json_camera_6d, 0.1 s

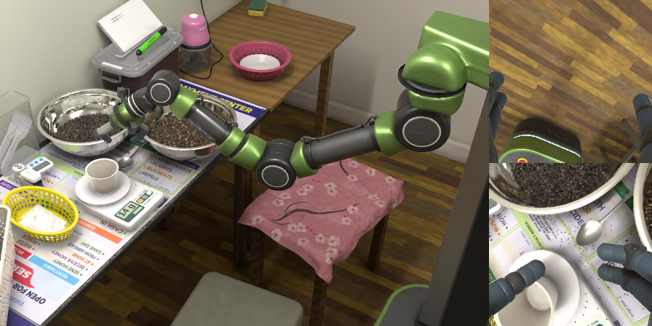R -333 -64 1683, -34 47 81, 86 -19 47, 49, tips 0 -33 132, 12 33 134, -12 33 135. L 436 796 1125, -4 79 61, -100 -8 4, 126, tips 0 75 145, 12 -74 147, -12 -74 147. Camera 1881, 1 -78 -63
{"right": {"position": [-0.333, -0.064, 1.683], "rotation": [-0.374, -0.860, 0.346, 0.863, -0.187, 0.468], "gripper": 0.049, "thumb": [0.000, -0.033, 0.132], "index": [0.012, 0.033, 0.134], "middle": [-0.012, 0.033, 0.135]}, "left": {"position": [0.436, 0.796, 1.125], "rotation": [-0.076, 0.605, -0.792, -0.996, -0.078, 0.036], "gripper": 0.126, "thumb": [0.000, 0.075, 0.145], "index": [0.012, -0.074, 0.147], "middle": [-0.012, -0.074, 0.147]}}

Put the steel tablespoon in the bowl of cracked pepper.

{"right": {"position": [-0.331, -0.081, 1.711], "rotation": [-0.137, -0.875, 0.464, 0.963, -0.008, 0.270], "gripper": 0.045, "thumb": [0.000, -0.031, 0.131], "index": [0.012, 0.031, 0.133], "middle": [-0.012, 0.032, 0.135]}, "left": {"position": [0.437, 0.796, 1.125], "rotation": [-0.076, 0.605, -0.793, -0.996, -0.079, 0.035], "gripper": 0.126, "thumb": [0.000, 0.075, 0.145], "index": [0.012, -0.074, 0.147], "middle": [-0.012, -0.074, 0.147]}}
